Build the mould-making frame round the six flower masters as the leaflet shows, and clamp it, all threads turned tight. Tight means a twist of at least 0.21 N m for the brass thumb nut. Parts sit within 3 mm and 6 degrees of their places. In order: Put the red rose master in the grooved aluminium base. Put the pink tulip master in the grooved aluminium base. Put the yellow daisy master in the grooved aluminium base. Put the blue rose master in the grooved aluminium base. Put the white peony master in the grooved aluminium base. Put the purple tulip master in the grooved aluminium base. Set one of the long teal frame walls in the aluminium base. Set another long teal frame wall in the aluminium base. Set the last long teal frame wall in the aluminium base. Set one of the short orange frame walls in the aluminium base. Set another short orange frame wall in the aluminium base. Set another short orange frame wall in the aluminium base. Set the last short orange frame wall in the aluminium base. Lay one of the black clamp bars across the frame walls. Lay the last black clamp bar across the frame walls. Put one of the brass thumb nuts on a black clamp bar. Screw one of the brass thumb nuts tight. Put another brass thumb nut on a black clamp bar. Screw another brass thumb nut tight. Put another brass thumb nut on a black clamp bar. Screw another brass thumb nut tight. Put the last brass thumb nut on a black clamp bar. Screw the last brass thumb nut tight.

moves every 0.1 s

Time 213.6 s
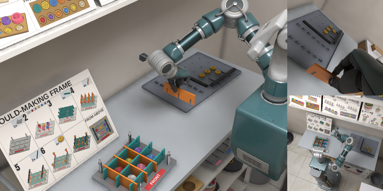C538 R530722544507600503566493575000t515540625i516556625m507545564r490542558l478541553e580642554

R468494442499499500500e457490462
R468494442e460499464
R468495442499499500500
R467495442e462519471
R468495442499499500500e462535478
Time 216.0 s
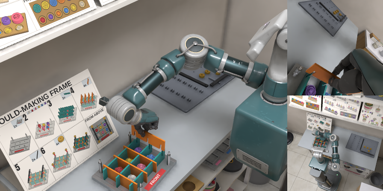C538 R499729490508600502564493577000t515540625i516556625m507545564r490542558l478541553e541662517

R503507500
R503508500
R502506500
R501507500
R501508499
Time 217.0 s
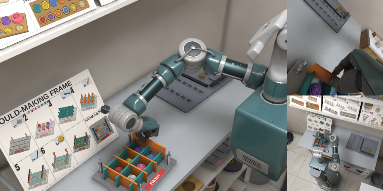C538 R500738490508600501563494577000t515540625i516556625m507545564r490542558l478541553e540665517

R501507500
R501509500
R501512499e498505497
R501512499e497504495
R501509499
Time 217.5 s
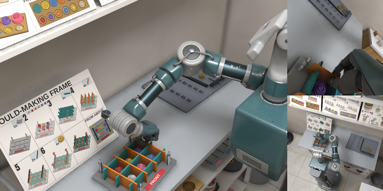C538 R500743490508600501563494577000t515541625i516556625m507545564r490542558l478541553e539667516

hold
R501501500
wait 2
Rt500504499i501496499
Rt500501500i500499500
Rt500499500i500501500
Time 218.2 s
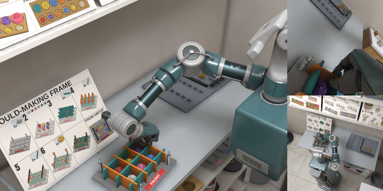C538 R500744490508600501563494577000t515540625i516557626m507545564r490542558l478541553e539668516

Rt500499500i500502500
Rt500498500
Rt500497500i499503500
Rt500494500i499505500m500500502r500500502l500499502
Ri499503500m500497504l500499504
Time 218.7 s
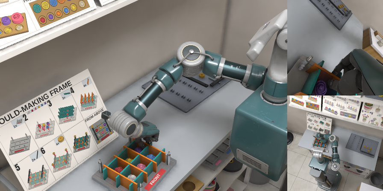C538 R500744490508600501563494577002t515536625i515560626m507545565r490542558l478541553e539668516

R501500499i500501500m500498505r500497504
Rm500500503r500498504l500500503
Rm500500502
Rm500500502r500500502l500500502
Rr500500502
Rm500500502l501500501
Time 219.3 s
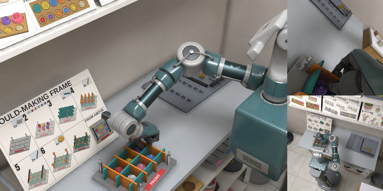C538 R500744490508600501563494577004t515533625i516561626m507543572r490539565l478540559e539668516

Rm499500502r500501501
Rm499500502r500501501l501499501
Rm500500502
R501495500m500501502
R501488500
R501483500
R501483499
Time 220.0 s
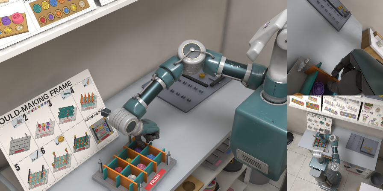C538 R500740490508600501563494577005t515533625i516561626m506544574r490540566l479539560e540666516

R501486499
hold
hold
hold
Rt500498500i500502501
Rt500489501i499513502
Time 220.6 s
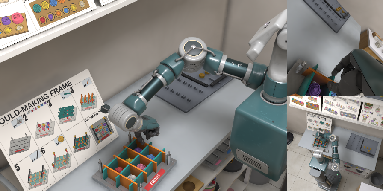C538 R500737490508600501563494577006t515532625i516562626m506544574r490540566l479539560e540664516

Rt500474502i499528502
Rt500463499i500537498
Rt500467496i500529495
hold
Ri500506498
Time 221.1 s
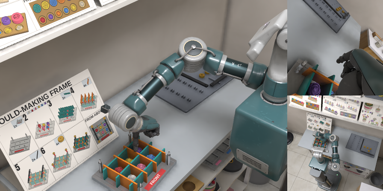C538 R500737490508600501563494577068t515490624i515603624m506544575r490540566l479539560e540664516

hold
hold
hold
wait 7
R504501509500494500500t500511502i500489502e504507514
R509502520499487500500t500516502i500484501e509510528
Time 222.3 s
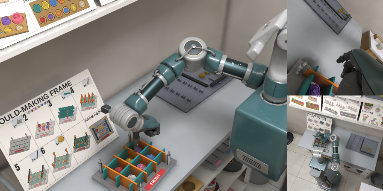C538 R501737492508600502559494581062t515494624i515598625m506544575r490540566l479539560e541665518

R515504533499480499500t500516497i500485496e517514543
R518504542499474500500t500512491i500488489e525516552
R521505548499470500500t501511484i501488483e532505553
R522505550499468500500t501509486i501490488e538487549
R522504551499467500500t501511491i501490494e544479546
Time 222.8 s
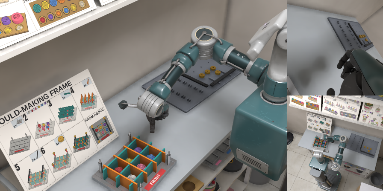C538 R510740516507600503513496599030t516515608i516576608m506544575r490540566l479539560e554667542

R522505551499468500500t501511497i501491499e550482545
R522506551499468500500t501510499i501495500e556488543
R521506550499468500500t501508500i501495500e564497543
R521505550499467499500t499497499i500498499m500500499
R522505550499467499500t499497499i500496498m500500497r500500497l500500498
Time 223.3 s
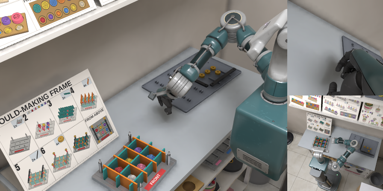C538 R521743543505600504456499590016t517524606i517567607m506544574r490540566l479539560e585662565

R522505550499468500500t500499500i500498500m500499500r500500501l500499500
R522505550499468500500t501503501m500500501r500500501l500500501e582505518
R521506551498468500500t501504500l500500501e578513510
R520506551498468500500t500501499i500498499e572516504
R520506547498470500500t500503499i500496499m500500498r500501498l500501498
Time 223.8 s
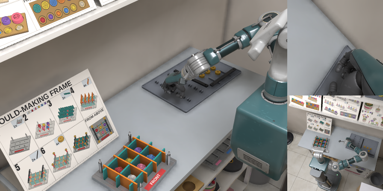C538 R532746569503600503414501551012t517527606i518565607m506544574r490540566l478539560e624667573

R518504542499473500500t500499500i500499500m500500501r500501500l501500500
R515503538499476501500t500502500i500499500m500500499r500500499l501500499
R514503535499478501500t501501501i500502501m500500501r500499501l500500501
R513503534500479500500e513513499
R513503533500479500500r500500501e511522500
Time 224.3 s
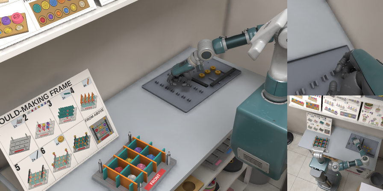C538 R540748588502600502401501513010t518529607i518565608m506543574r490540566l478539560e638670571

R514504533499478500500e506527501
R515504535499477500500e500528502
R515504536499475500500
R516504538499473500500
R515503535499475501500
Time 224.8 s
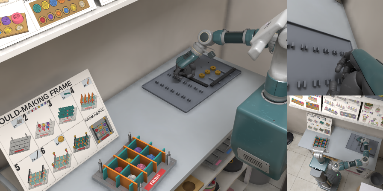C538 R548750608501600501404501471011t518529607i518565608m506543574r490540566l478539560e636682572

R512502527499481501500
R507501517500488500500
R503500506
R501499500
hold
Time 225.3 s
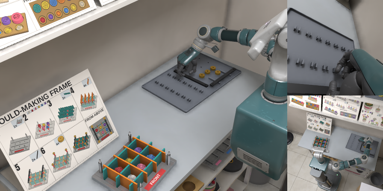C538 R551751614500600500410500457011t518529607i518565608m506543574r490540566l478539560e629685573

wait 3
R499499498500499500500
hold
R499499498500500500500
hold
hold
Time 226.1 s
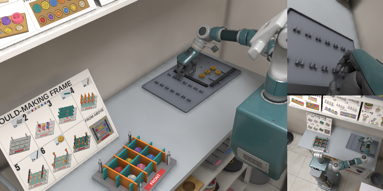C538 R550751614500600500410500457011t518529607i518565608m506543574r490540566l478539560e628685573

R503498500501494499500
R506498501502487498500
R509498503503481496500
R512498505503478495500
R510497504503480496500
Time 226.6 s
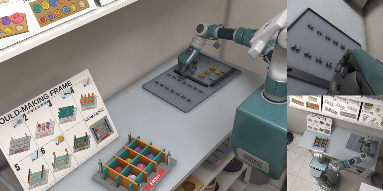C538 R554751616504600504423506437011t518529607i518565608m506543574r490540566l478539560e622685574

R507497502502485497500
R504498500
hold
R501499499
hold
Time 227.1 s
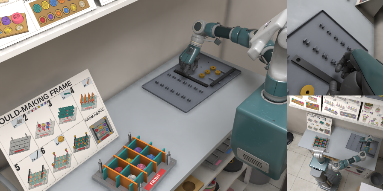C538 R556750617506600506432509427011t518529607i518565608m506543574r490540566l478539560e618685574

R500499498
R500500498
R500507498498499502500
R500514498496499504500
R500516498495500504500
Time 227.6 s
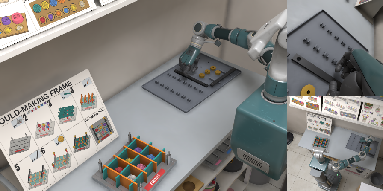C538 R555753617503600504432505427011t518529607i518565608m506543574r490540566l478539560e616688574

R501513498497501503500
R501509497499500502500
R501508497
R500507498500500500500
R499506498
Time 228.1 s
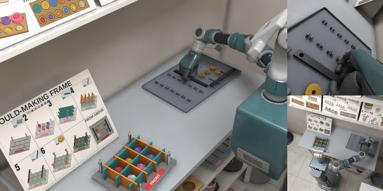C538 R556759617500600501432501427011t518529607i518565608m506543574r490540566l478539560e615692573

R500503498
R501501498t499500500
R501501498i499501500
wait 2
Rt500499500
Rt500503500i500498501
R501500498t500505500i500496501
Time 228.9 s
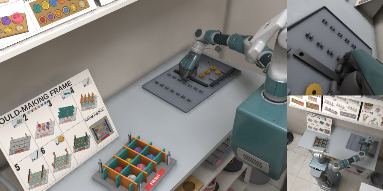C538 R555760617500600500432500427009t517530607i518564607m506543574r490540566l478539560e614692573

hold
Ri500495500
Ri500495500
Rt500497500i500499500
Rt501500498i501497498m500500499r500500499l501500499
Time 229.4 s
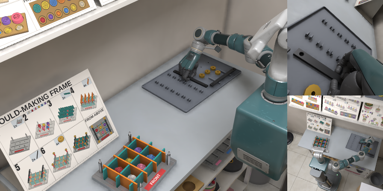C538 R555759617500600500432500427006t517531607i518562608m506543574r490540566l478539560e614692573

Rt501505497i501495497m500500497r500500497l501500497
Rt501507497i501493497
Rm500500497r500500497l501500497
R501499498t500506498i501493498m500500497r500500497
R501495498i501492497m500500497r500500497l500500498
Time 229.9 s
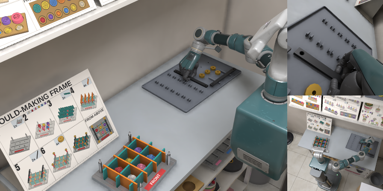C538 R555760617500600501432501427003t518533606i518560607m506543569r490540562l479540556e614692573

R501491498t500507497m500500497r500500497l500500498
R500486498m500500497r500500497l500500498
R500484498
R499488498m500500497r500501498l500501498
R500495498
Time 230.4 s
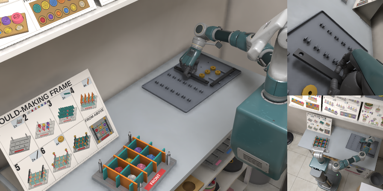C538 R555754617500600501432501427003t518533606i518560608m506543565r490540558l479540553e616690573

hold
Rm500501499r499501499l500501499
hold
hold
Rm500501499r500501499
R501499497
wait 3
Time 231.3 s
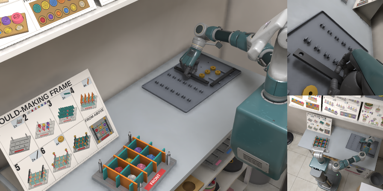C538 R556754617500600501432501427004t518533606i518560608m506545562r490542556l478541551e616690573

R500489498
R500480498e500490501
R500473498e501486501
R500472498
R499471496
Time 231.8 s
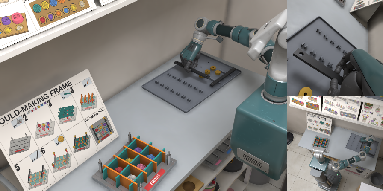C538 R556745617500600501432501427004t518533606i518560608m506545562r490542556l478541551e618685574

R497471492
R491474479
R485479465
R479485454500499500500
R476490448499498500500
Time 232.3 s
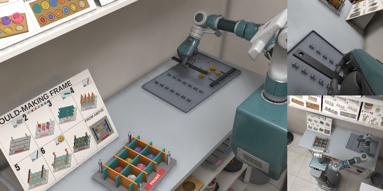C538 R550734605500600501432501426004t518533606i518560608m506545562r490542556l478541551e626680574

R473494443
R473497441499499501500
R473498440499499501500
R472497439499498501500
R471497439
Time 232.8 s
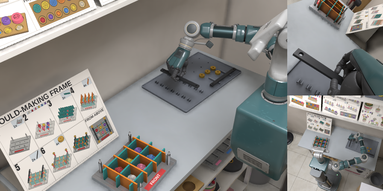C538 R536732575500600500434500424004t518533606i518560608m506545562r490542556l478541551e626680574

R472497439
R472497439500499500500
R472497439500498501500
R471497440
R472497440499499501500
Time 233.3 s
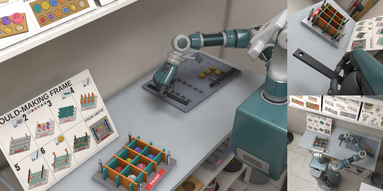C538 R521731545500600500436500423004t518533606i518560608m506545562r490542556l478541551e614681574

R472497440
R472497439499499500500
R472497439500498500500
R472497439500498501500
R473497439
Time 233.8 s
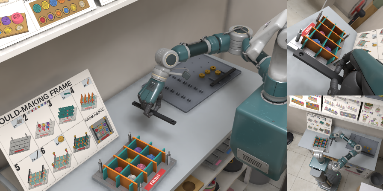C538 R506729514500600499438500421004t518533606i518560608m506545562r490542556l478541551e592680569

R473497440499499501500e451450475
R472497440e450446469
R471496442500499501500e452470466
R473500439e455497466
R472496442500499501500i502492495r500501500e457495463
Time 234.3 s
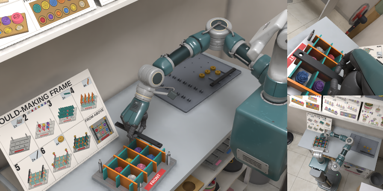C538 R491728483500600498440498420004t518533606i518560608m506545562r490542556l478541551e567665554

R474499443500499501500e460497461
R475502446500498501500e464505462
R478507452e469519467
R482514459e474535473
R489519474e484536483
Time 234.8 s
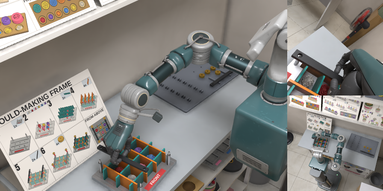C538 R479731457500600498442499419004t518533606i519560608m506545562r490543556l478541551e549671536

R495520488e493532493
R499513497
hold
R502500500500500501500
hold
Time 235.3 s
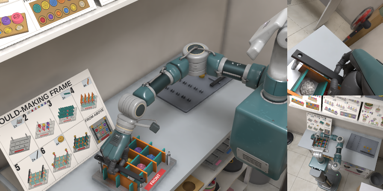C538 R478737454500600498442498419004t518533606i519560608m506545562r490543556l478541551e547679534

hold
hold
R500500499
R500501499500501500500
R500503499500502500500e500507501
R501505500500503500500
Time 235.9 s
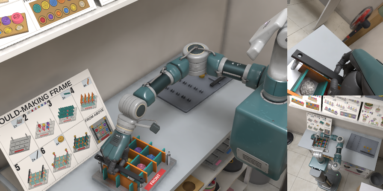C538 R477737454499600498441498420004t518533606i519560608m506545562r490543556l478541551e547680534

R501505500499503500500
R500503500500503500500
hold
hold
hold
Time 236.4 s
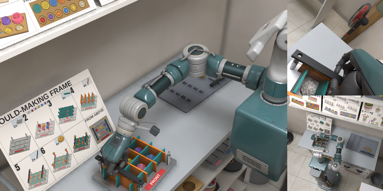C538 R477739455500600498438498422004t518533606i519560608m506545562r490543556l478541551e547681534

hold
hold
R502500500
hold
hold
R501500500
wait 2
R501502499t501507498e502516501
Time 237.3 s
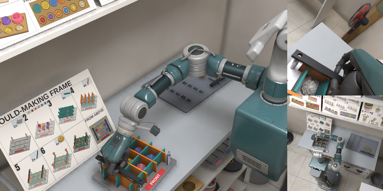C538 R477739455500600498438498422004t518533606i519560608m506545562r490543556l478541551e547681534

R501504499499500501500e502520502
R501507499e502519501
R501508499e501514500
R501508499e501516499
R500508499e501514499
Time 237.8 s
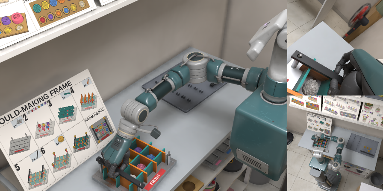C538 R478743455499600497438497422004t518533607i519560607m506545562r490543556l478541551e548690535

R500505499e500509498
hold
hold
hold
Rt501505498i501494497
Rt500502499i500498499
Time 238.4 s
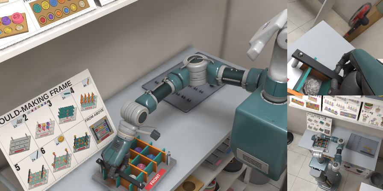C538 R477744455499600497438497422004t518533607i519560607m506545562r490543556l478541551e548692535

Rt500499500i500501500
Rt500498500
Rt500497501i500502500
Rt500497501i500502500
Rt500495501i500504500
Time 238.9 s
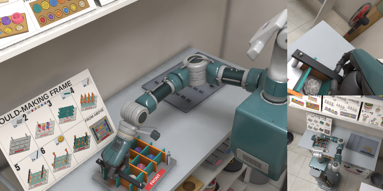C538 R477744455499600497438497422008t518531606i519562608m506545562r490543556l478541551e548692535

Rt500495501
Rt500495501
hold
hold
hold
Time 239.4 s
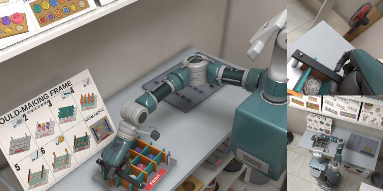C538 R477744455499600497438497422014t518526606i519565608m506545562r490543556l478541551e548692534

R501490500t499500500i499499500m500498512r500497510l501498508
R503479502t500503499i499497499m500498510r500498508l501498507
R510473512t500506498i500494498m500500504r500500503l500499503
R518476523500501500500t500501500i499501500m500501503r500500502l500500502
R524484532500506500500m500500502r500500502
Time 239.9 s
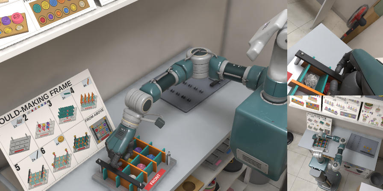C538 R482734461498600497437497423009t517529606i518563607m506544572r490540564l479539558e552687540

R528492537500512500500m500500502e530489535
R532498543500517499500m500500501r500500501e537488539
R536501549500518499500
R539503551500518499500
R539501552500516499500
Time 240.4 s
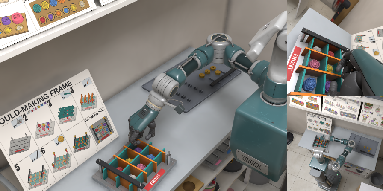C538 R500733485498600497417497445011t517528606i517565607m506543574r490540566l479539559e572683560

R539503552501515499500e557497530
R538503552501515499500
R538503551501516499500
R538503551500516499500
R538502551500515499500
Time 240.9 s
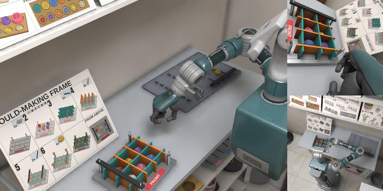C538 R520735513498600498405497470011t517528606i517565607m506543574r490540566l479539559e604683573

R538502552501515499500e566498505
R538503552501515499500e567496500
R538503551501515499500e566496495
R538502551500515499500
R538502552500516499500
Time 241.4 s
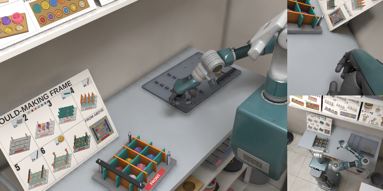C538 R540736540498600498400498497011t517528606i517565607m506543574r490540566l479539559e638682572

R538503552501516499500
R538503551501515499500
R538502551501515499500
R538502552500515499500
R539502552500516499500
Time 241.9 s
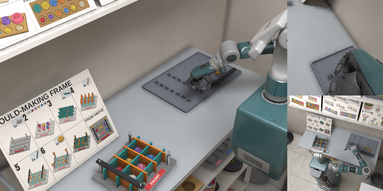C538 R560738567499600499403499524011t517528606i517565607m506543574r490540566l479539559e664682561

R538503552501516499500
R538502551501515500500
R538502551501515500500
R539502552501516499500
R538503551500517499500
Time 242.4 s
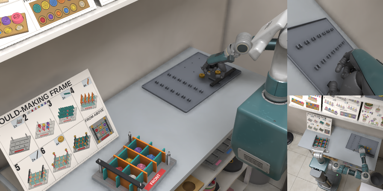C538 R580739595500600500414500550011t517528606i517565607m506543574r490540566l479539559e676680552

R534503546500519499500
R530505541501520499500
R528510537501513499500
R525515533501505500500
R517519522501501500500
